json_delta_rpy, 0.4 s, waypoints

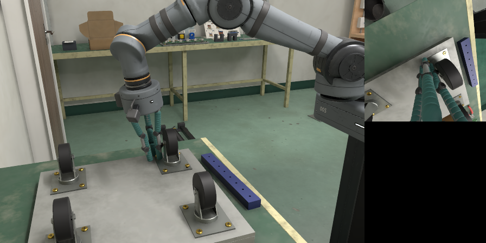R 612 -115 826, -15 -5 -99, -94 -31 16, 14. Base. Camera 754 651 1215, -26 -90 -36, -96 29 -2

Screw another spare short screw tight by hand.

{"arm": {"position": {"x": 0.0, "y": -4.4, "z": 0.0}, "rotation": {"roll": -0.1, "pitch": 0.0, "yaw": -25.9}, "grip": 0.00}, "base": {"forward": 0.0, "left": -0.1, "turn_left": 0.0}}
